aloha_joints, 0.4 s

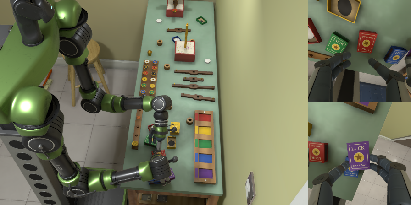R joints -8 0 109 43 -107 83, 463 -88 832, 17 8 -98, 42 -91 0, 43, tips 0 -30 145, 12 30 146, -12 30 146. L joints -11 -1 110 43 -96 131, 412 63 839, -22 -10 -97, 28 -96 4, 41, tips 0 29 146, 12 -28 147, -12 -28 147. Torso joints 610. Base. Camera 477 -828 2259, -5 63 -77, 100 7 0
[-0.186, -0.021, 1.929, 0.753, -1.678, 2.294, 0.32, 0.000, 0.029, 0.146, 0.012, -0.028, 0.147, -0.012, -0.028, 0.147, -0.137, 0.005, 1.897, 0.756, -1.861, 1.450, 0.34, 0.000, -0.030, 0.145, 0.012, 0.030, 0.146, -0.012, 0.030, 0.146, 0.610, 0.000, 0.000, 0.000]

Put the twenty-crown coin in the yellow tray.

[-0.180, -0.351, 2.192, 0.696, -1.667, 1.908, 0.32, 0.000, 0.029, 0.146, 0.012, -0.028, 0.147, -0.012, -0.028, 0.147, -0.191, 0.268, 1.565, 0.693, -1.641, 1.592, 0.23, 0.000, -0.021, 0.143, 0.012, 0.021, 0.145, -0.012, 0.022, 0.145, 0.610, 0.000, 0.000, 0.000]
